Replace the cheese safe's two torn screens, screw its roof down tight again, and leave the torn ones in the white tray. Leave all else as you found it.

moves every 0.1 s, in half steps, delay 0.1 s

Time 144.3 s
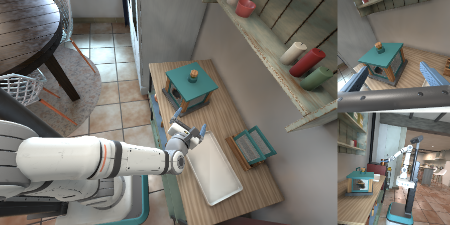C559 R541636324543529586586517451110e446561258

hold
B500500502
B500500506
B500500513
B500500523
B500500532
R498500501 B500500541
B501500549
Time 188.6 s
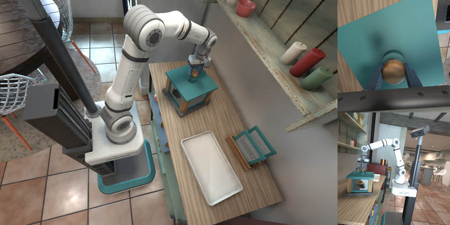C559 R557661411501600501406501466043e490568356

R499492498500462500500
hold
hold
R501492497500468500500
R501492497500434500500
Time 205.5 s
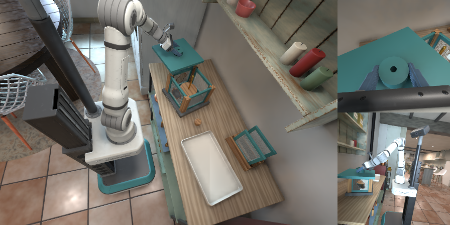C559 R533654451580560508509501400059e469568369

R451556575499498498500
R458570563496498498500
R472588542
R488600522
R496608505
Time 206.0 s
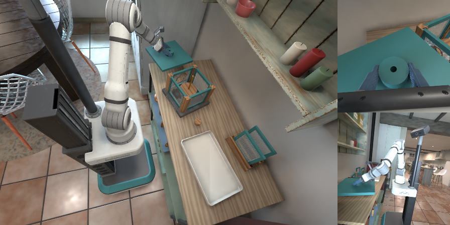C559 R523673468581559507509499400059e467580391

R497608499
R498608501503500501500
R498604501504500502500
R498592501
R497574499
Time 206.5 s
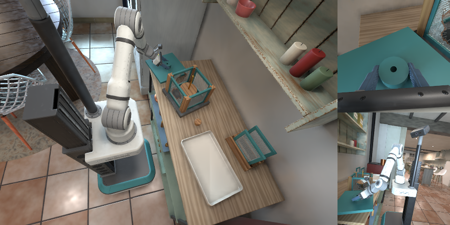C559 R522702469580560508509501400059e469594406

R497552499
R499534498
R499516498
R500504500
hold
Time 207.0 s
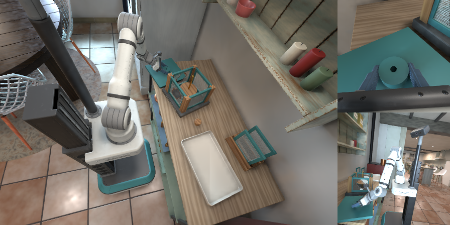C559 R522713469580560509509502400059e469602412

hold
R500502500500500500510
hold
hold
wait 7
R489480498498500501461
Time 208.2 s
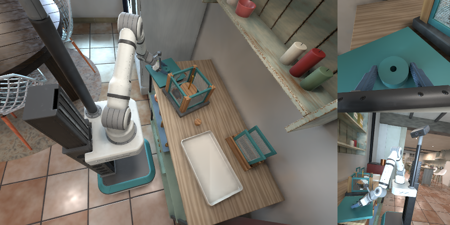C559 R522713469580560509509502400069e469602413

R476460496
R470446498
R472444497501502502500
R477436498507506507500
R483424497512512514500
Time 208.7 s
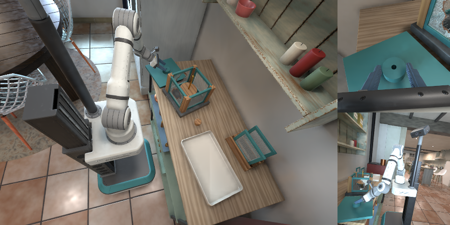C559 R517703469579560508509502400048e466595407

R487420492516516521500
R493424486518518524500
R498428475518520524500
R503434465516520525500
R509444451515522526500
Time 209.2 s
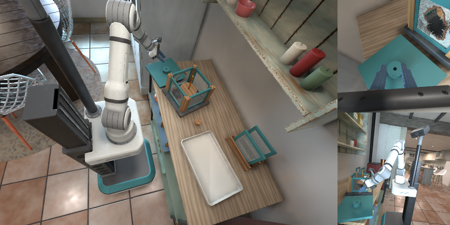C559 R514683465568573507493516402030e466580391

R515454440514522525500
R521464434514524525500
R523474430513524523500
R524480427511524524500
R524480427511524524500
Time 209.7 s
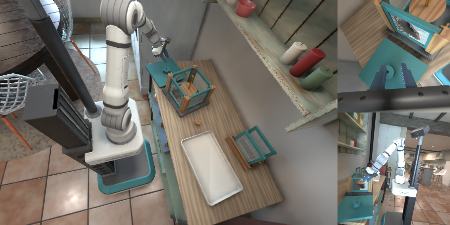C559 R518672449551586506469525408030e469569372

R524480427509526525500
R526482426508526523500
R526482426505526523500
R524482427505526523500
R524480427504528524500
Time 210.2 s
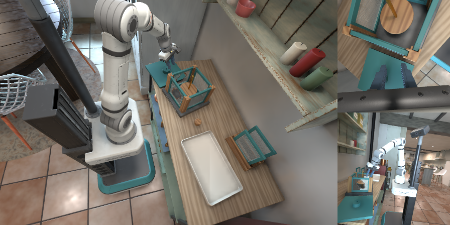C559 R525667429532595504443522421030e471564356

R524482427504528524500
R524484427503528522500
R524486424501526523500
R524494427500526522500
R524504434498524518500
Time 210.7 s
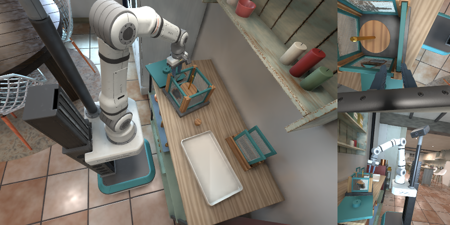C559 R532662409511599502422510438030e472562346

R516516451499516513500
R510524472499508506500
R504518488
R501508497
R500502500500500500500
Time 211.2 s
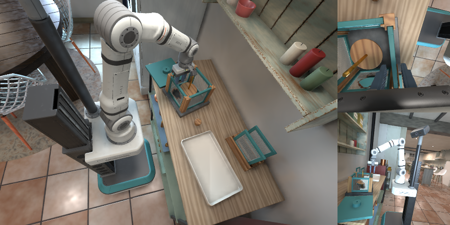C559 R536666398502600500414502449030e474562345

hold
R500502500
R498518501
R497536502501502502500
R497546502
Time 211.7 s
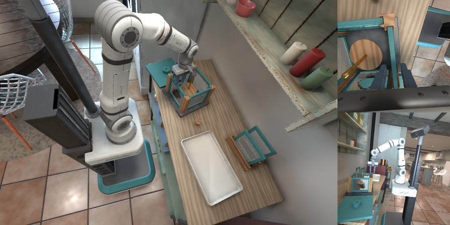C559 R535668398502600501414502449030e475562346

R498546501500502500500
R499540498
R500530500
R500516500
hold
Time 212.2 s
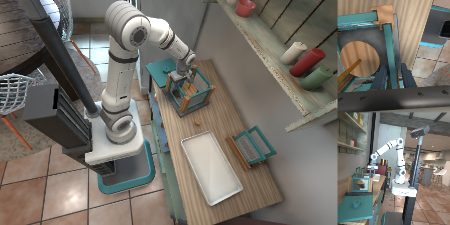C559 R535679398501600501413501450030e480564350

hold
hold
R500500500
R500500500500500500470
hold
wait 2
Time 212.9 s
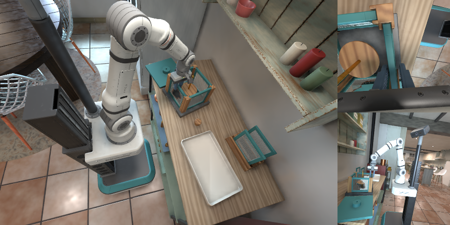C559 R535679399501600501413501450020e480564350

hold
hold
hold
hold
R499472498
R499444498
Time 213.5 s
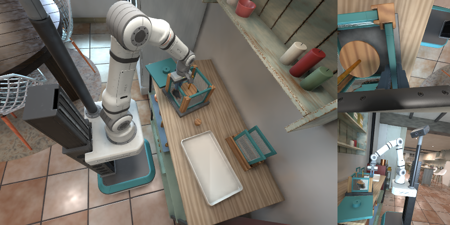C559 R535679399501600501414501449011e480564350

R499422498
R497414499
R497410499
R499410498
R499408498
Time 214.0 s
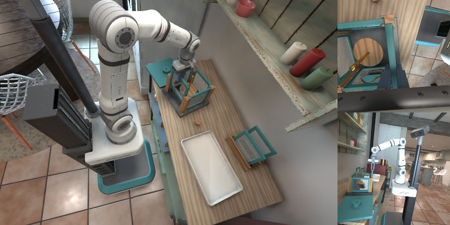C559 R535657398501600501414501450011e472562343

R501410497
R502414492
R508422480496496501500
R522446450489488502500
R534470425486478504500
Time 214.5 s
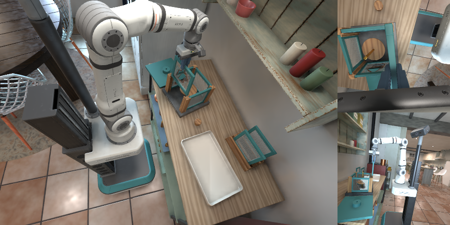C559 R536635395501600499415500448011e466561338

R542494408483474507500
R544510402480470506500
R544524399480468506500
R545528401480468506500
R544532402480470506500
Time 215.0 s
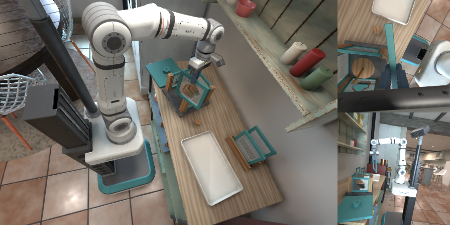C559 R547636370497598482431485429011e469561337

R543536405478470507500
R543538405478468507500
R546540406480468506500
R544542407480468506500
R544542407479468504500
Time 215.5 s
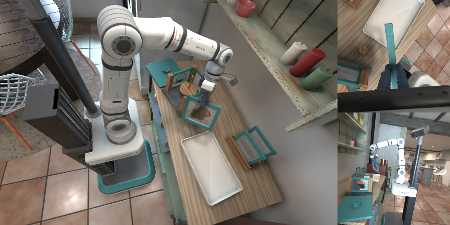C559 R559646345499593463454467417011e476562338

R542544408479468504500
R542546408480468506500
R543546409480468506500
R545546411480468506500
R546548413478468507500
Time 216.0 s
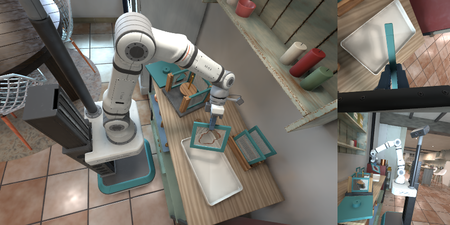C559 R571657320507585447481449416011e485564337

R543550412478468507500
R544550414480468506500
R542550415480468506500
R543554417480468506500
R545556418480468506500
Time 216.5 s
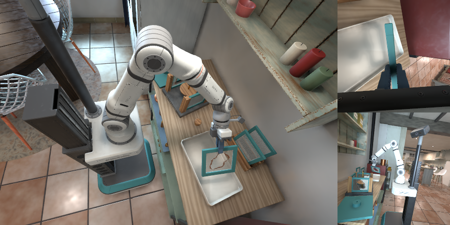C559 R582670297519574435507433426011e498568333

R541556423483472507500
R534554432486476504500
R525546450492484503500
R516538470496492501500
R508522487
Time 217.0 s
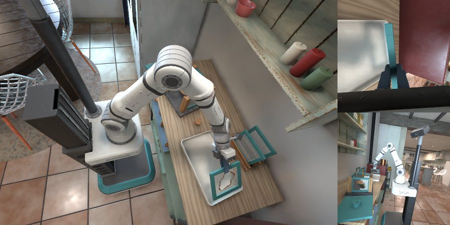C559 R592683279529567431524425438011e512575326

hold
hold
hold
R499518503
R498536504501498502500
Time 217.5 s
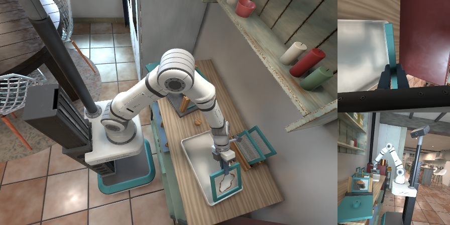C559 R593685278530566431524425438011e514577325

R499540503
R500532500
R498526501
R498522501
R500514500
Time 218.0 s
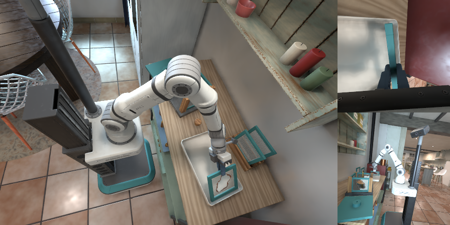C559 R592694279530567432525426438011e520581325

R500504500
hold
hold
R499500503500500500540
R498500504500500500540
R498500504500500500540
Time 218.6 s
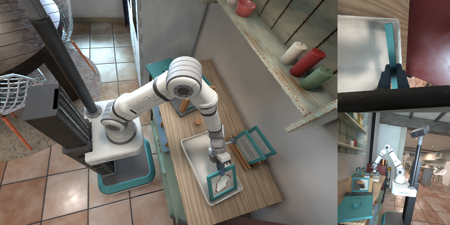C559 R592695279530567432525426438015e521582325

R498502501500500500540
R500508500500500500540
R500514500500500500540
R500518500500500500540
R500520500500500500540
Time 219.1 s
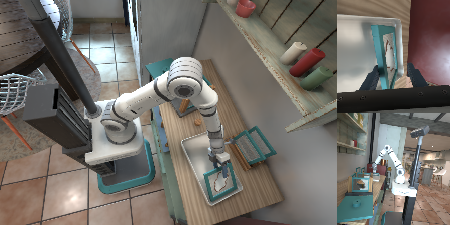C559 R592697280530567432525426438063e522583325

R500520500499500498538
R500520500
R500520500
R500518500
R500516500
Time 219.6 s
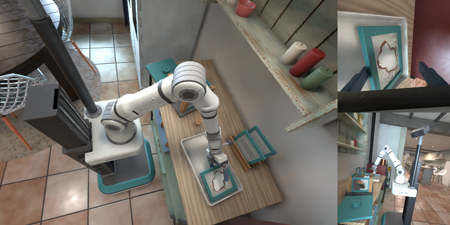C559 R592703280530567432525425438110e526586325

R498514501
R495508510
R491502523
R488498529
R488496529
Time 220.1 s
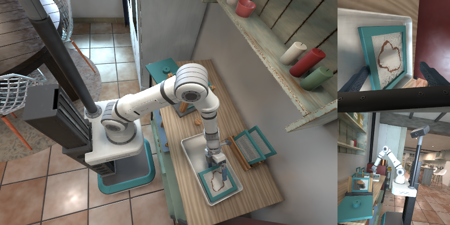C559 R591706282530567432525425438110e527587326

R489482527
R491466523
R492458517
R494462513
R497478507
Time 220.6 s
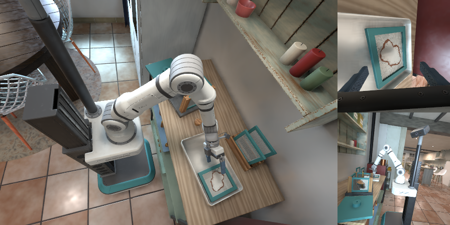C559 R589700289530567432525425438110e522583330

hold
hold
R512478507503508493460
R523456516505518482460
R539444527508528468460
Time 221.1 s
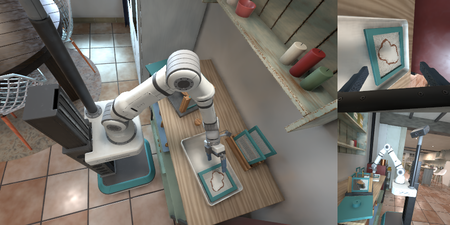C559 R589696290530567432522426437110e520580331

R551446534511536459460
R558448538513542454460
R561452542514542452460
R562456540514540452460
R562458540513540451465
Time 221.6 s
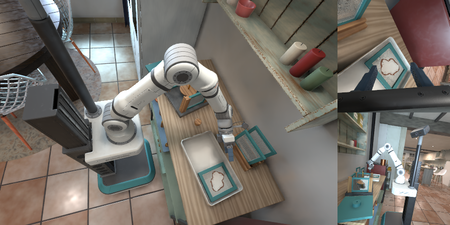C559 R602681299530563429473434430065e519580336

R563460542513540451500
R566460543515538450500
R567464544515538450500
R566466543515538450500
R565472544514536452500
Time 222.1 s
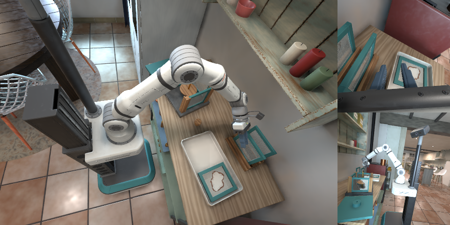C559 R619670310532560426425468442030e525585342

R560478540512530456500
R548492533509522470500
R534502523505512482500
R519504511
hold
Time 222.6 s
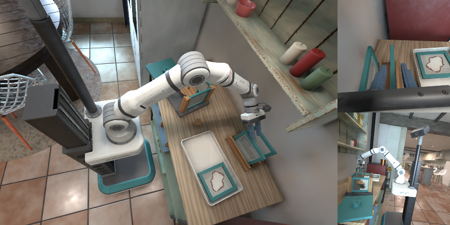C559 R633666320532557425408501461030e533594347

hold
R499500498500500500500
R499504498
R498518494
R498532489
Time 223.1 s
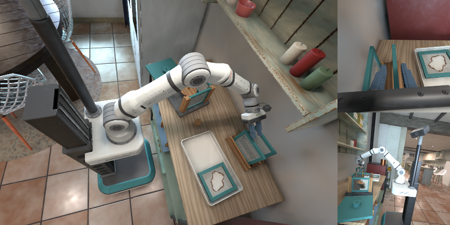C559 R634667321533557425408502461030e533595347

R503542486
R506542484
R505536485
R502526489
R501514494
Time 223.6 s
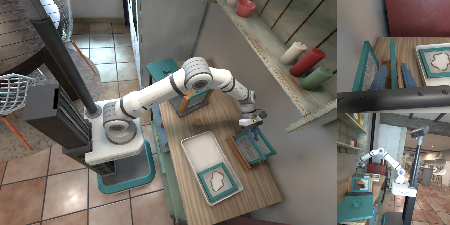C559 R635677317533557424408502461030e537599346

hold
hold
R500498500
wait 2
R500500500500500500470
hold
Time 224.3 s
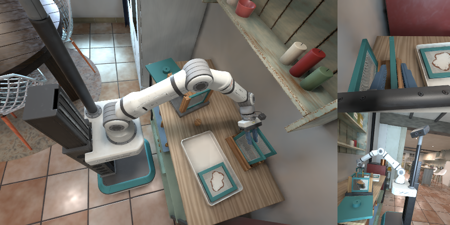C559 R635678316533557425408502461030e537599346

hold
hold
hold
hold
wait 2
R500474500
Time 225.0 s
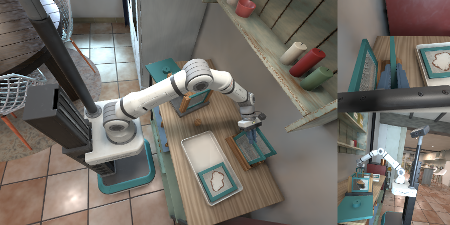C559 R635678316533557425408502461012e537600346

R498448501
R488426508
R476418518500498500500
R460416533
R444424546500498500500
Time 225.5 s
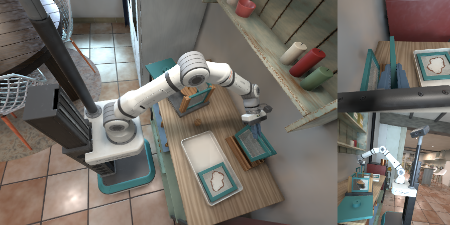C559 R632662319534557425408502460012e531592346

R435432554500498500500
R430440558500498500500
R427446560498498501500
R426452563500498500500
R425456564500498500500
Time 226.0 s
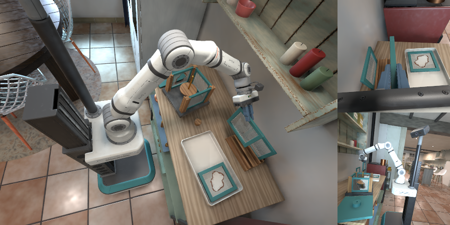C559 R614646334535557426409502458012e514579349

R422458563500496500500
R421462566
R421464566500498500500
R421466566
R420468567500498500500
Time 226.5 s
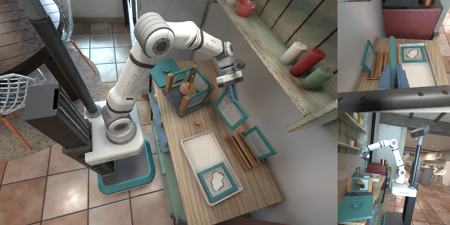C559 R593636351538557427411502455012e497570352

R418470568500498500500
R418474568500496500500
R421476569
R421476569498498501500
R419480570499498503500
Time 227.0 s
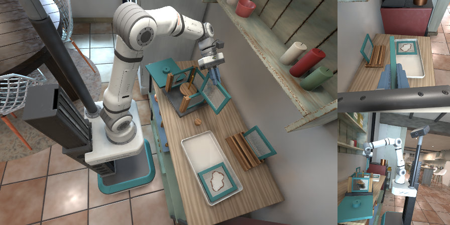C559 R571628369540557428412502453012e484566353

R417482571500498500500
R416486569500498500500
R417490571500498500500
R417496571500498500500
R419502570500498500500
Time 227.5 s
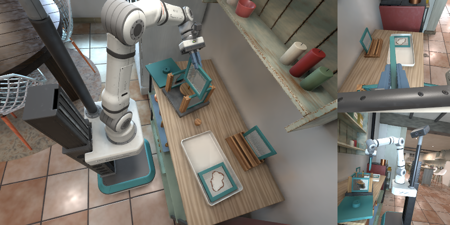C559 R549625387542557429413502450012e476564355

R430514560500498500500
R444528549
R466538529
R486538512
R497524502
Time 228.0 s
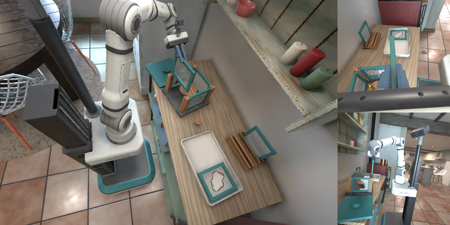C559 R534631400543557430414502449011e473566362

hold
R500500500
hold
R502500499
R502510499500498500500
R502520499501498502500
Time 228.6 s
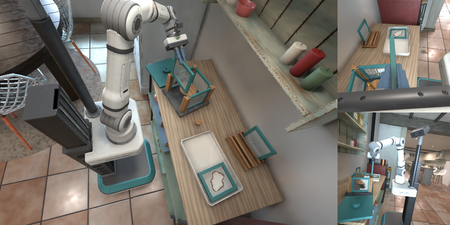C559 R534633400543557430414502449011e473566363

R500524500
R500522500
R500520500
R500516500
hold
